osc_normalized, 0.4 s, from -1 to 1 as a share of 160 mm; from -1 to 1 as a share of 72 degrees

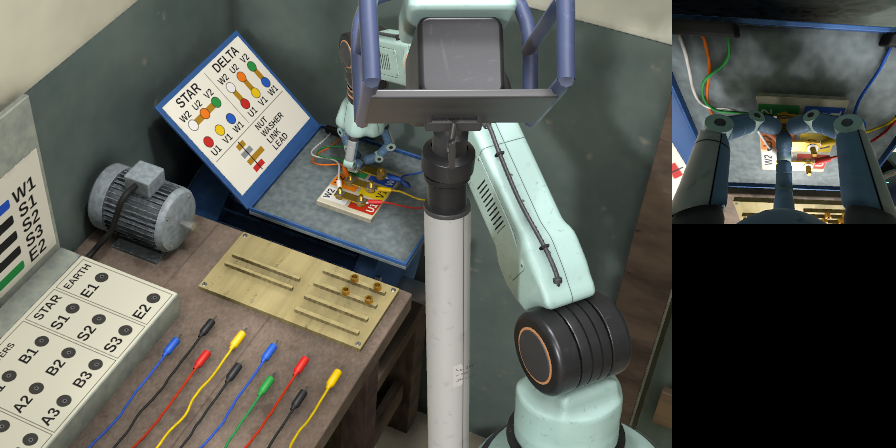R 616 28 30, 1 0 -100, -97 -24 -1, 8, tips 0 -12 132, 10 6 132, -10 6 132. Base. Camera -847 686 1344, 68 -28 -67, -37 -93 2

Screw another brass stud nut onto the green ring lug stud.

[0.002, -0.005, 0.000, 0.000, 0.000, 0.037, 1.00, 0.000, -0.024, 0.015, 0.024, 0.018, 0.019, -0.030, 0.019, 0.020, 0.000, 0.000, 0.000]
